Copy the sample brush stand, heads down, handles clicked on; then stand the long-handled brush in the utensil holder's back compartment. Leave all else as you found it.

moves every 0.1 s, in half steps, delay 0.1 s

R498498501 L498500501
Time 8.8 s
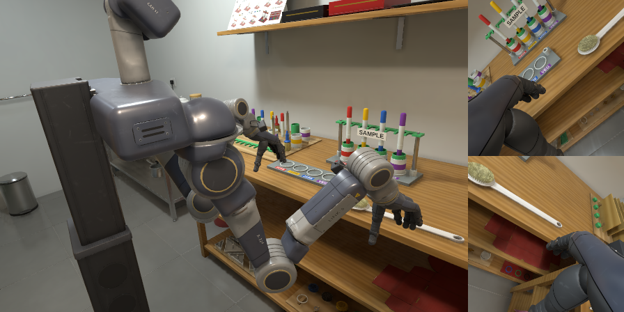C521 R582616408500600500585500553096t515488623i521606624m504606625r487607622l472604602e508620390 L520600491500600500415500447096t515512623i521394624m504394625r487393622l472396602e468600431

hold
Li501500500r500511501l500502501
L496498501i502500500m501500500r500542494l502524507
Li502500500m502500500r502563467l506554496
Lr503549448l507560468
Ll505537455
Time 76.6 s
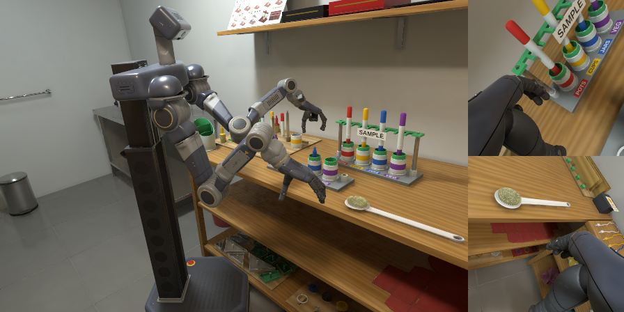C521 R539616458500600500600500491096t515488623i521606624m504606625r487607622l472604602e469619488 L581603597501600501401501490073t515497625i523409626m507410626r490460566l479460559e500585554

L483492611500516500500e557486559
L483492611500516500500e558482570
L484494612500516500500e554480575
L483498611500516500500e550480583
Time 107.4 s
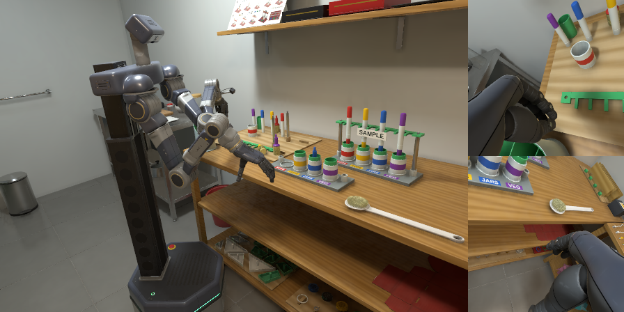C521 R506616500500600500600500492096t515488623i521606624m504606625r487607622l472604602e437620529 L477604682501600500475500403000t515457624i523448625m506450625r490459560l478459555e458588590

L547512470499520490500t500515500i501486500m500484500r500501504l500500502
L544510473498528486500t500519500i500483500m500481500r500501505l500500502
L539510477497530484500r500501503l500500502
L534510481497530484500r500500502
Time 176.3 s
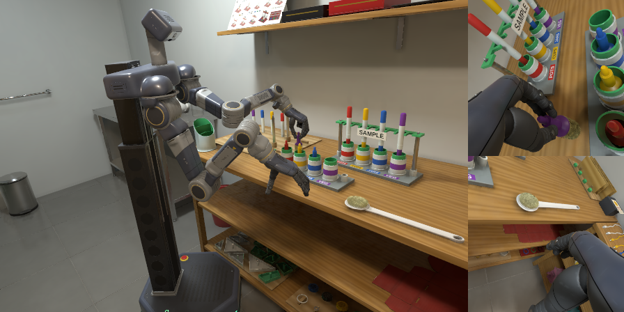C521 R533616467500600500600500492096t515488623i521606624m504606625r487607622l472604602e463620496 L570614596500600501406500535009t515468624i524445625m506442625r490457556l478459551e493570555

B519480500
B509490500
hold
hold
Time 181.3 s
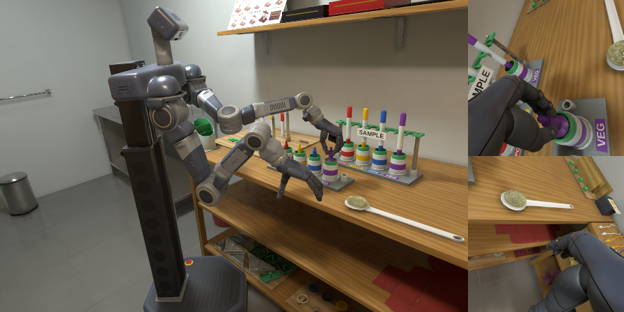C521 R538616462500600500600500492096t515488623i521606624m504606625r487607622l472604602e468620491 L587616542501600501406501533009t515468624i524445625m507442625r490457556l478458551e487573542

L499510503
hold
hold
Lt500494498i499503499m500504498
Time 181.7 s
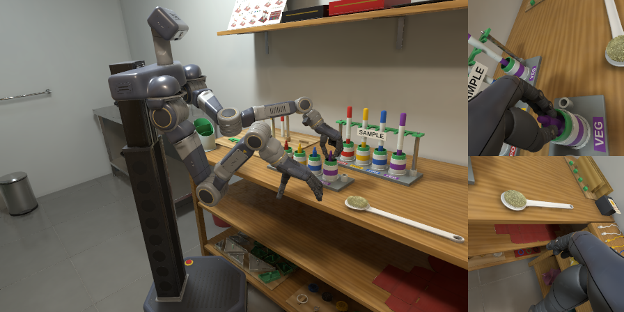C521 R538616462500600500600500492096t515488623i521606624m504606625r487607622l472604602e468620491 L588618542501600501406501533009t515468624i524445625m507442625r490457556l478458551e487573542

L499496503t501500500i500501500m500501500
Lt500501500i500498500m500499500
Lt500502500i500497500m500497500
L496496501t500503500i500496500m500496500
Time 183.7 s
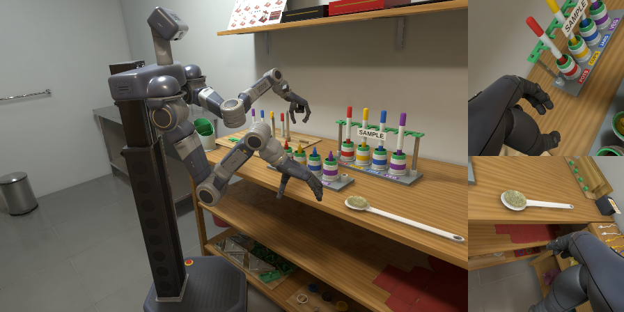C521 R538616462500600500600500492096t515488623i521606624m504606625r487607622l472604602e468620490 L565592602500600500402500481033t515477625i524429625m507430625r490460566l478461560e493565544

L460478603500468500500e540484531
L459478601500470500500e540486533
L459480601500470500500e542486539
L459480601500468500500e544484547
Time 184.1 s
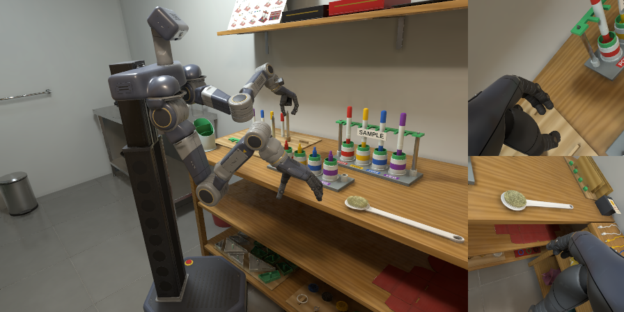C521 R538616462500600500600500492096t515488623i521606624m504606625r487607622l472604602e468619491 L557588624500600500409500459033t515477625i524429625m507430625r490460566l478461560e502561551

L459478601500468500500e543484549
L459482601500472500500e546484557
L461488601500476500500e544486564
L462502596501482502500e539492563
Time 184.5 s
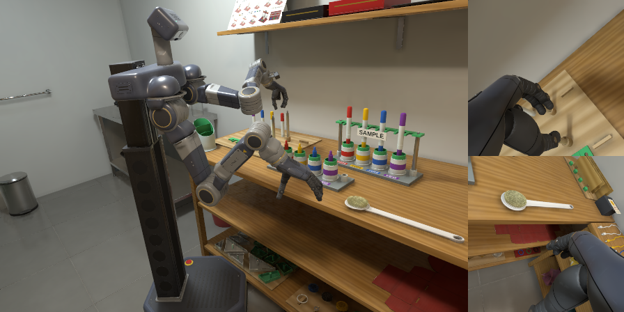C521 R538616462500600500600500492096t515488623i521606624m504606625r487607622l472604602e468620490 L548584647500600499420500440033t515477625i524429625m507430625r490460566l478461560e512557563

L467516586502488499500
L476532556
L488538523
L495526504
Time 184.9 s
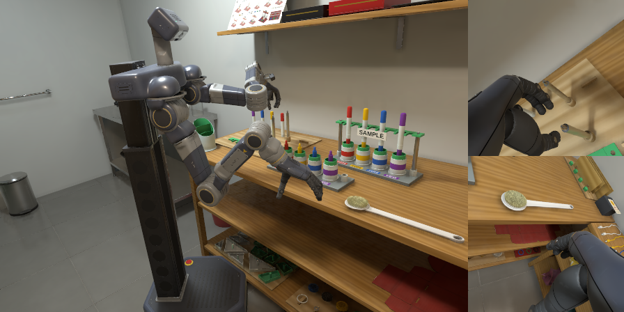C521 R538616462500600500600500492096t515488623i521606624m504606625r487607622l472604602e468620490 L544590660500600500423500436033t515477625i524429625m507429625r490460566l478461560e516559572

hold
L497498499
hold
hold
hold
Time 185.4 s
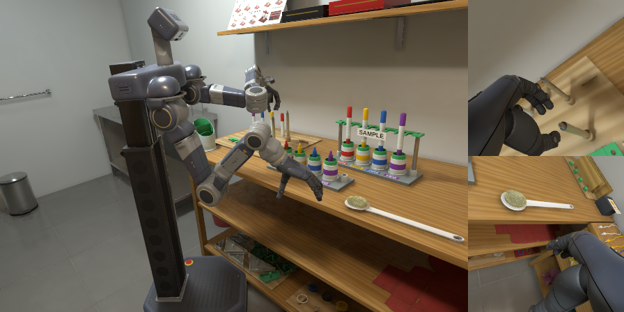C521 R538616462500600500600500492096t515488623i521606624m504606625r487607622l472604602e468620490 L544591659500600500423500436033t515477625i524429625m507429625r490460566l478461560e516560572

L499500498
hold
hold
hold
L498524501500498500500
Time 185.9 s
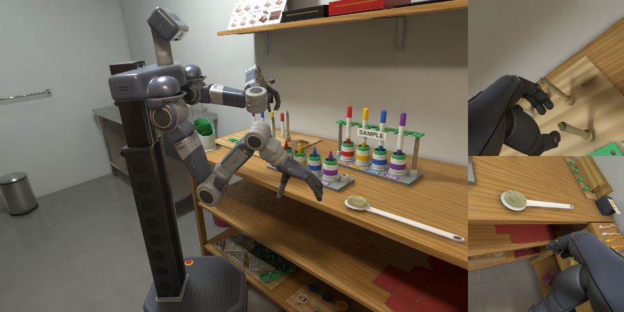C521 R538616462500600500600500492096t515488623i521606624m504606625r487607622l472604602e468620490 L544591659500600500423500436033t515477625i524429625m507429625r490460566l478461560e516560572

L496548499
L496562499e489532493
L498564501e489528493
L498554501
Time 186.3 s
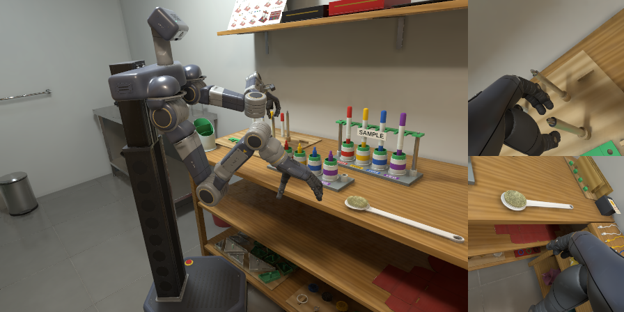C521 R538616462500600500600500492096t515488623i521606624m504606625r487607622l472604602e468620490 L544604659500600500424500435033t515477625i524429625m507429625r490460566l478461560e514566570

L498538501500500500500
L498518501
hold
L497500499
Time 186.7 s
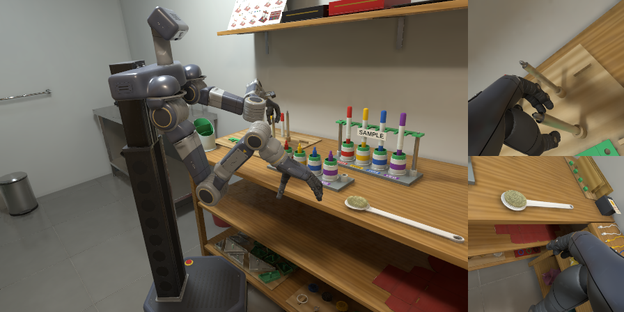C521 R538616462500600500600500492096t515488623i521606624m504606625r487607622l472604602e468620491 L544609659500600500424500435033t515477625i524429625m507429625r490460566l478461560e513570570

hold
Lt500495500i500504500m499504500
Li500505500m499505500
Lt500495500i500505500m500505500
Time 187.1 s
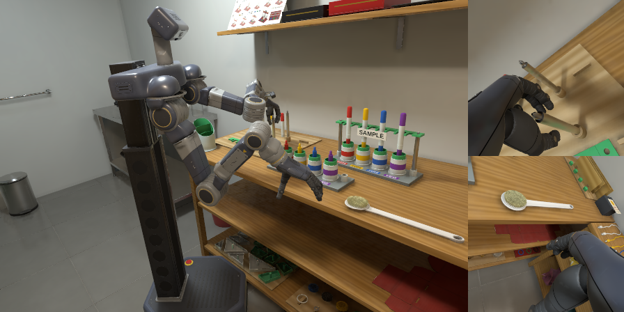C521 R538616462500600500600500492096t515488623i521606624m504606625r487607622l472604602e468620491 L544609659500600500424500435026t515473625i524432625m506433625r490460566l478461560e513570570

Lt500495500i500505500m500505500
Lt500496500i500505500m500505500
Lt500496500i500505500m500505500
Lt500495500i500505500m500505500
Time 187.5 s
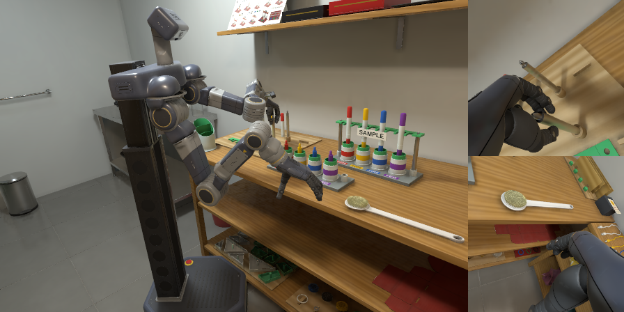C521 R538616462500600500600500492096t515488623i521606624m504606625r487607622l472604602e468620491 L544609659500600500424500435015t515468625i524439625m506439625r490460566l478461560e513570570

Lt500495500i500505500m500505500
Lt500497500i500505500m500506500
Li499501499m500502499
Lt501490497i499503499m500503498r500500499l501500499
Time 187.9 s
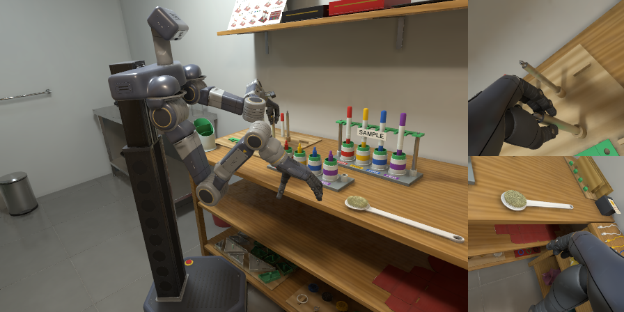C521 R538616462500600500600500492096t515488623i521606624m504606625r487607622l472604602e468620491 L544609659500600500424500435010t515467625i524443626m506442626r490460566l478461560e513570570

Lt501483494i499505497m500506496r500500497l501500497
L498494501t502481493i499508497m499508496
L498472501t501483494m499509496r500500497l501500497
L501446496i498508497r500500497l501500497
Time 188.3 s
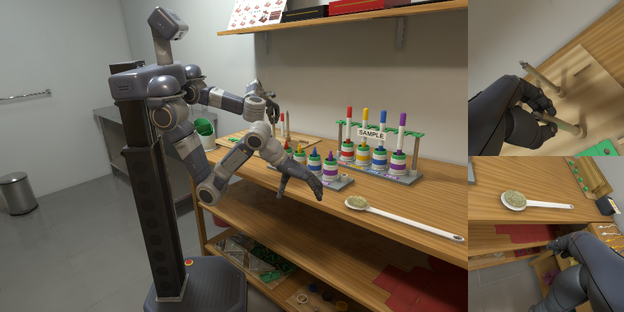C521 R538616462500600500600500492096t515488623i521606624m504606625r487607622l472604602e468620491 L544607659500600500424500435007t516464624i524442625m506442625r490460563l479461557e513569570

L510438472
L523444442500502500500r500500497l500500498e483472453
L532458418502506499500e466484435
L536474404501510497500r500499497l500499498e455500431
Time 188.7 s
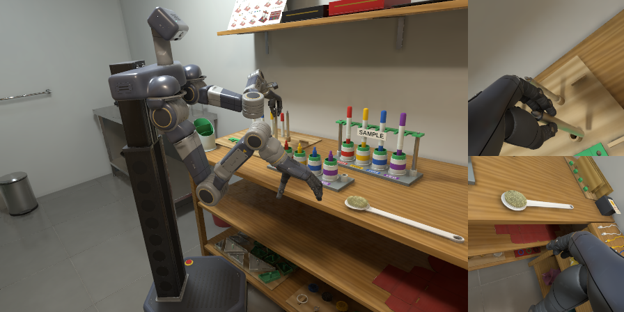C521 R538616462500600500600500492096t515488623i521606624m504606625r487607622l472604602e468620490 L548595648500600501423501437007t516464624i524443625m506442625r490460559l479461554e510563561

L539484399503512497500e447510433
L540486401503516495500e446510437
L540486401503518495500r499499499l500499499e447510446
L538486402503518495500e449508453
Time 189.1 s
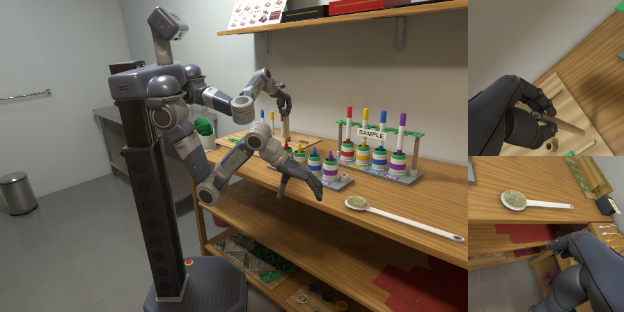C521 R538616462500600500600500492096t515488623i521606624m504606625r487607622l472604602e468619491 L557592626504600503416505446007t516464624i524443625m506442625r490459557l479460552e498565548

L538486402503520495500e451508459
L540486401502520493500t500484494r500499499l500499499e456506468
L540486401502520493500e457506470
L540486401502520493500e463504476
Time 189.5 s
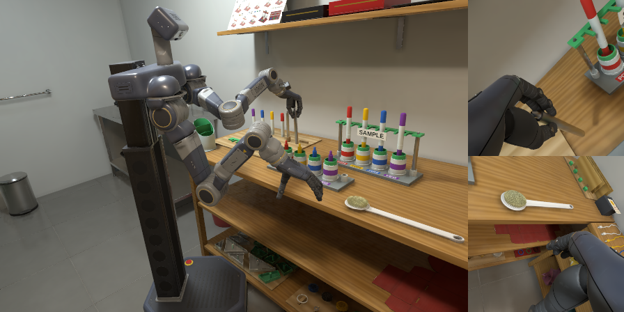C521 R538616462500600500600500492096t515488623i521606624m504606625r487607622l472604602e468620490 L566589603509600504409510459007t515464624i524443625m506442626r490458556l478458551e487567540

L538486404502518493500e466502479
L538486404502518493500
L540486403502518493500
L540486401502520493500
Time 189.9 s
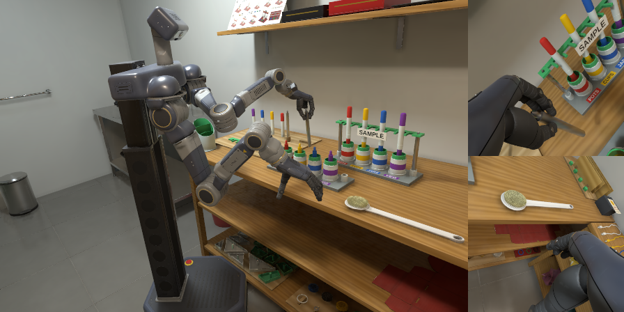C521 R538616462500600500600500492096t515488623i521606624m504606625r487607622l472604602e468620491 L575586581514599505405515472007t515464624i524443625m506442626r490458556l478458551e481568537

L538486404501520491500e487498494
L538486404501518491500e492492494
L538490404499518492500e497494497
L538494402500520494500e504496501
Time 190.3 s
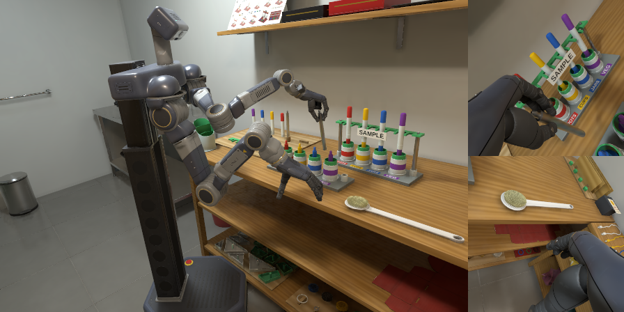C521 R538616462500600500600500492096t515488623i521606624m504606625r487607622l472604602e468620491 L584584559520598504403521486007t515464624i524443625m506442626r490458556l478458551e479567536

L538504404500518494500e508502504
L538518410500514494500e509510508
L530542425498510494500e507518508
L523558442499508496500
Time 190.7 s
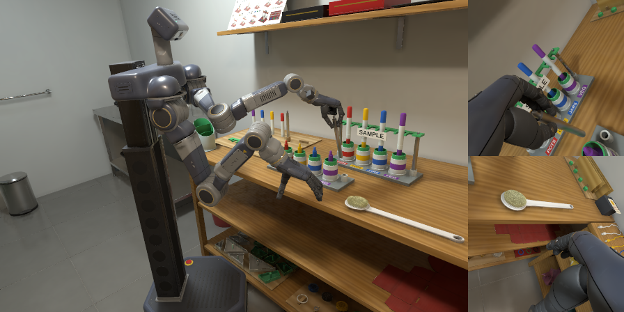C521 R538616462500600500600500492096t515488623i521606624m504606625r487607622l472604602e468620491 L592588539524597501403524497007t515464624i524443625m506442626r490458556l478458551e480568537

L511560469
L503548491
L498528501499500498500
hold
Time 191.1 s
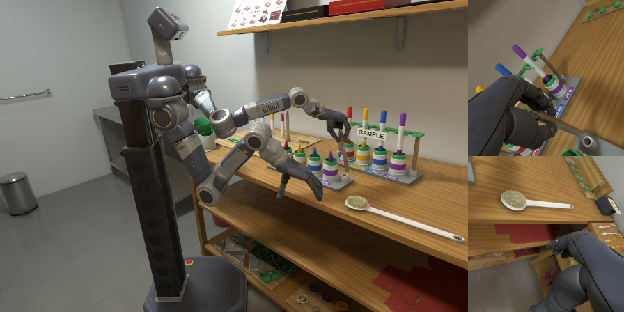C521 R538616462500600500600500492096t515488623i521606624m504606625r487607622l472604602e468620490 L594599534525597501403525499007t515464624i524443625m506442626r490458556l478458551e480574538

hold
hold
Lt499485494m500509495r500499500
hold
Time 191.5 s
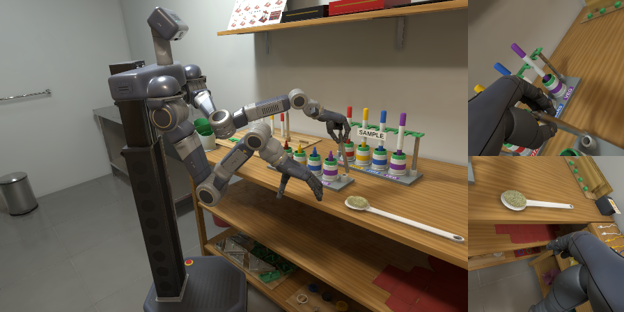C521 R538616462500600500600500492096t515488623i521606624m504606625r487607622l472604602e468620490 L594599534525597501403525499007t515464624i524443625m506442625r490458556l478458551e480574538

hold
hold
hold
L482506502500500494500
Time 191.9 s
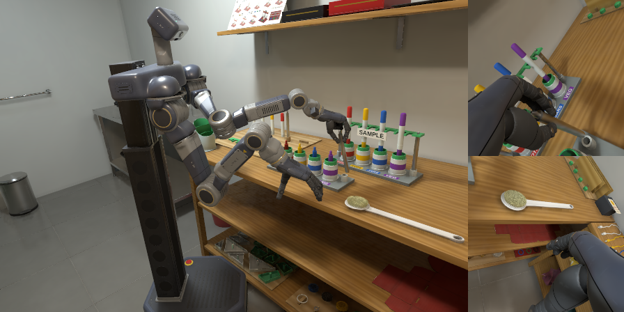C521 R538616462500600500600500492096t515488623i521606624m504606625r487607622l472604602e468620490 L594599534525597501403525499007t515464624i524443625m506442625r490457556l478458551e480574538

L466514500501502489500
L473512500
L488506502
L492502502
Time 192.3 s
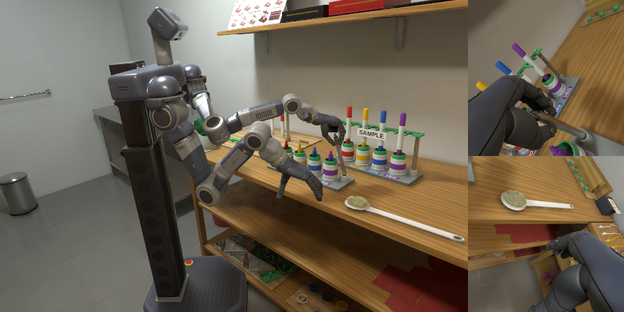C521 R538616462500600500600500492096t515488623i521606624m504606625r487607622l472604602e468620490 L590601534530595501405530500007t515464624i524443625m506442625r490457556l478458551e474579538

L492502502
L492500502
L492498502
L499498503499500503500e506488498
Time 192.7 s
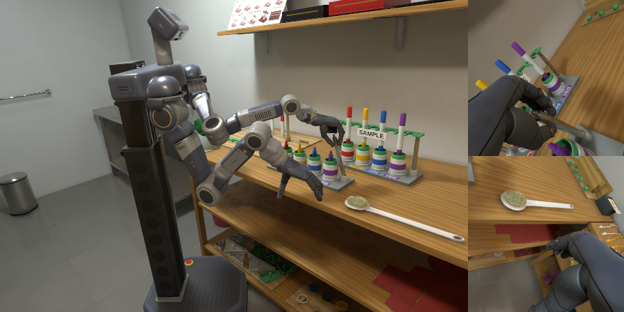C521 R538616462500600500600500492096t515488623i521606624m504606625r487607622l472604602e468620490 L589602534530595501405530500007t515464624i524443625m506442625r490457556l478458551e473580537

L507498502500500506500
L518498503500500513500
L524498503499500517500
L527500504498500520500
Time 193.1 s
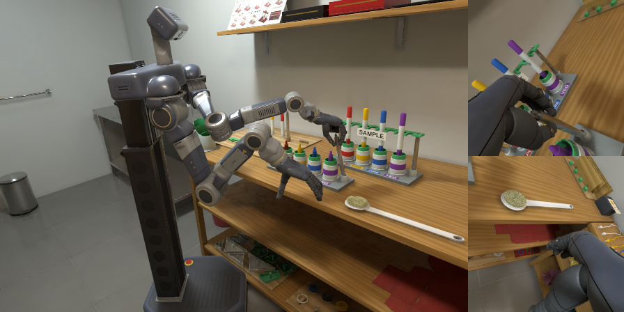C521 R538616462500600500600500492096t515488623i521606624m504606625r487607622l472604602e468619491 L592601534522598501402522500007t515464624i524443625m506442625r490457556l478458551e479574538

L528504503498500520500
L527510504500500519500
L520514504499500517500
L509514503
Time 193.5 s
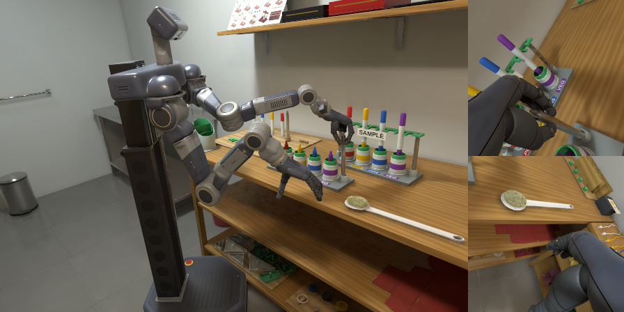C521 R538616462500600500600500492096t515488623i521606624m504606625r487607622l472604602e468619491 L597601534508600500400508500006t514464624i524443625m506442625r490457556l478458551e491567542

L501512504t501485495
hold
L496512501
L496510501
L496500501
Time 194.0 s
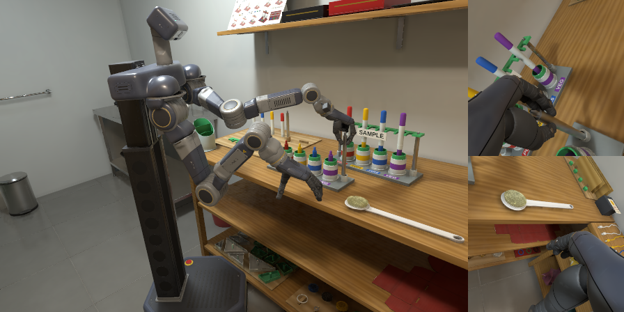C521 R538616462500600500600500492096t515488623i521606624m504606625r487607622l472604602e468619491 L598601534508600500400508500006t514464624i524443625m506442625r490457556l478458551e492566543

L497488503
L499478503
L499472503
L496482501
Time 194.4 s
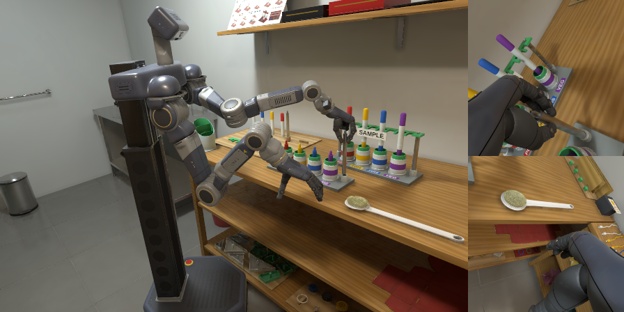C521 R538616462500600500600500492096t515488623i521606624m504606625r487607622l472604602e468619491 L598598534507600500400507500007t514464624i524443625m506442625r490457556l478458551e492564543

hold
L497498503
hold
L496500501
L487502500500500494500t502484495
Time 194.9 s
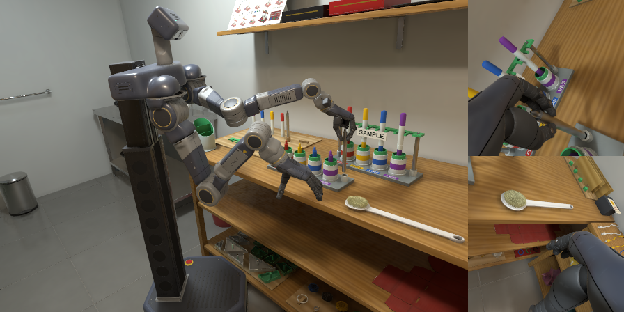C521 R538616462500600500600500492096t515488623i521606624m504606625r487607622l472604602e468619491 L598597534507600500400507500007t514464624i524443625m506442625r490457556l478458551e492564543

L479504500500500485500e462522479
L479504500501500479500
L482504502502500474500
L484504501501500477500
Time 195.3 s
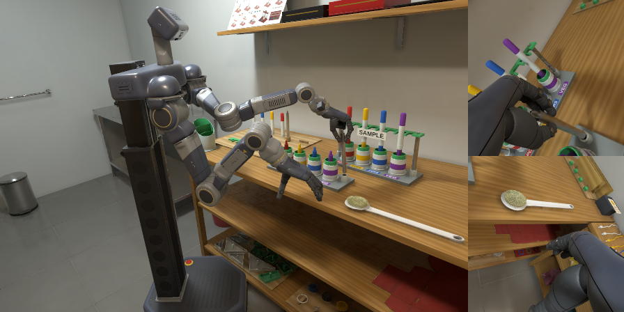C521 R538616462500600500600500492096t515488623i521606624m504606625r487607622l472604602e468620491 L595598534519598501402519500007t515464624i524443625m506442625r490457556l478458551e482571538

L484504503500498481500
L489500504501498489500
L494498502501500496500
hold
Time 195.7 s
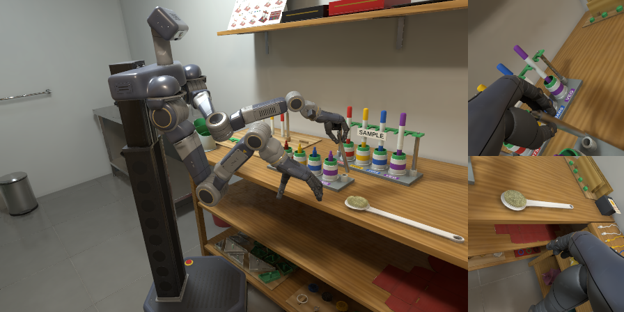C521 R538616462500600500600500492096t515488623i521606624m504606625r487607622l472604602e468620491 L593599534530595501405530499007t515464624i524443625m506442625r490457556l478458551e477576538

hold
L486506502
L475514502502500499500
L477514501
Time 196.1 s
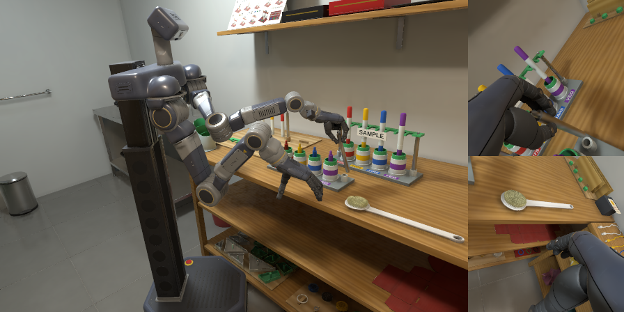C521 R538616462500600500600500492096t515488623i521606624m504606625r487607622l472604602e468620491 L591600534530595501405530499007t515464624i524443625m506442625r490457556l478458551e474578537

L488506502
L494502502
L492502501
L490500501
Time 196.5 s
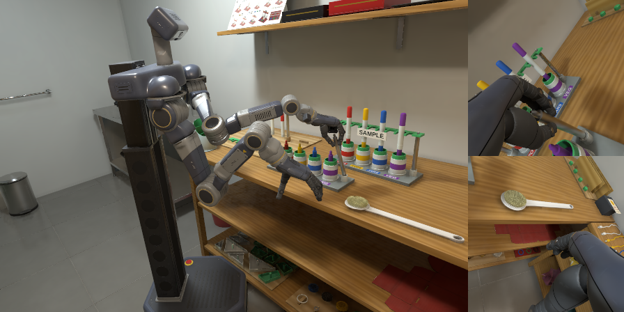C521 R538616462500600500600500492096t515488623i521606624m504606625r487607622l472604602e468620491 L589602534531595502405531500007t515464624i524443625m506442625r490457556l478458551e472580537

hold
L501498502499500503500
L509498503498500507500
L518498503500500513500
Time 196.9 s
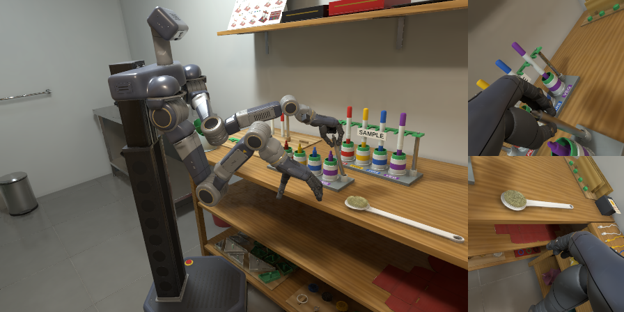C521 R538616462500600500600500492096t515488623i521606624m504606625r487607622l472604602e468620491 L589602533529596501404529500007t515464624i524443625m506442625r490457556l478458551e474578537

L522498503499500517500
L527502504498500520500
L529504505498500520500
L527510504500500519500
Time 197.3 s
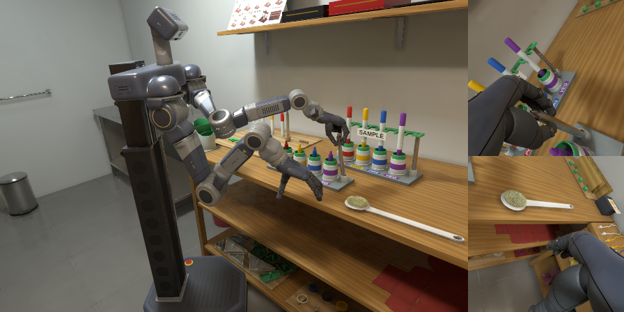C521 R538616462500600500600500492096t515488623i521606624m504606625r487607622l472604602e468620491 L594601534517599501401517499007t515464624i524443625m506442625r490457556l478458551e485571540

L522514503499500517500
L511514503
hold
hold
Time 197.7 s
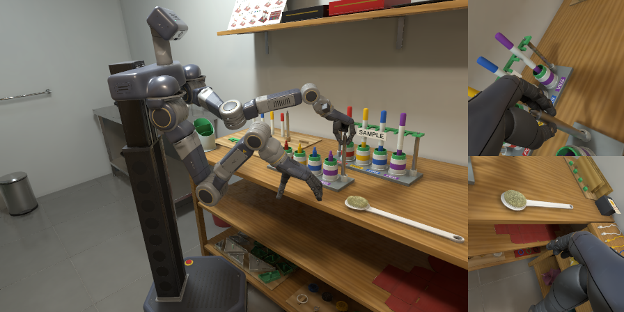C521 R538616462500600500600500492096t515488623i521606624m504606625r487607622l472604602e468620491 L598601534508600501400508499006t515464624i524443625m506442624r490457556l478458551e491567543

L496502501e499494498
L496490501
L496480501
L497472503
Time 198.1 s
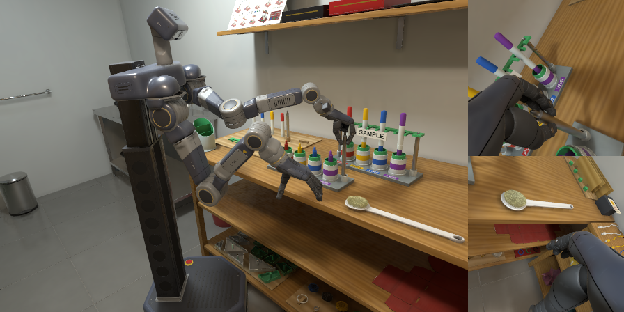C521 R538616462500600500600500492096t515488623i521606624m504606625r487607622l472604602e468620491 L598601534507600501400507499007t515464624i524443625m506442624r490457556l478458551e491565542

hold
hold
Lt503484494i498508497m500508497
L499498503
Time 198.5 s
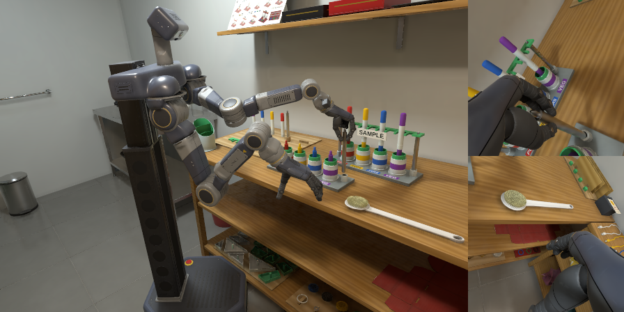C521 R538616462500600500600500492096t515488623i521606624m504606625r487607622l472604602e468620491 L598598534508600501400508499007t515464624i524443625m506442624r490457556l478458551e491564542

L496498501
L487500500500500494500
L479504500501500485500
L480502502501500477500
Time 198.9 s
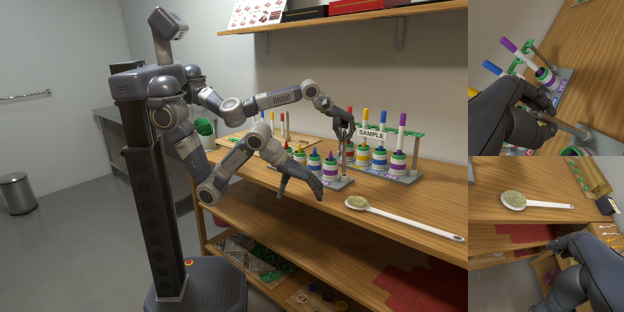C521 R538616462500600500600500492096t515488623i521606624m504606625r487607622l472604602e468620491 L596598534511599501401511499007t516464624i524443625m506442625r490457556l478458551e487567540

L484502501502500474500
L484504501501500477500
L484504501500502481500e464530493
L489502504501500489500e477514495
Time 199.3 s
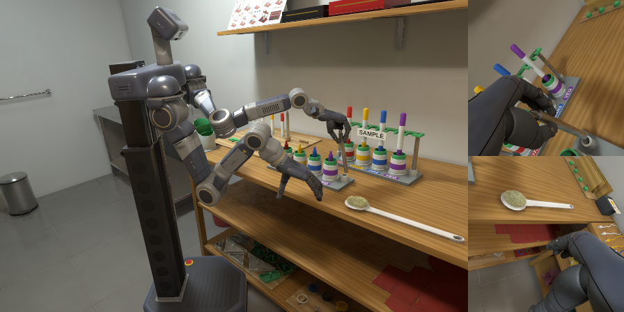C521 R538616462500600500600500492096t515488623i521606624m504606625r487607622l472604602e468620491 L594599534528596501404528500007t516464624i524443625m506442625r490457556l478458551e477576538

Lt500484494i498509497
L499498503
hold
L496498501499500498500
